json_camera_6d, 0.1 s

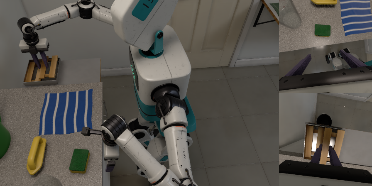R -522 -148 1361, 1 62 78, 100 -8 6, 29. L -121 228 981, -17 48 86, -9 -88 48, 128. Base. Camera 1021, -1 -63 -78
{"right": {"position": [-0.522, -0.148, 1.361], "rotation": [-0.097, -0.777, 0.622, 0.995, -0.080, 0.055], "gripper": 0.029}, "left": {"position": [-0.121, 0.228, 0.981], "rotation": [-0.982, -0.008, -0.191, -0.086, -0.875, 0.476], "gripper": 0.128}, "base": [0.000, 0.000, 0.000]}

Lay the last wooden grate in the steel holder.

{"right": {"position": [-0.520, -0.141, 1.371], "rotation": [-0.097, -0.777, 0.622, 0.995, -0.080, 0.055], "gripper": 0.019}, "left": {"position": [-0.121, 0.228, 0.981], "rotation": [-0.982, -0.008, -0.191, -0.086, -0.875, 0.476], "gripper": 0.128}, "base": [0.000, 0.000, 0.000]}
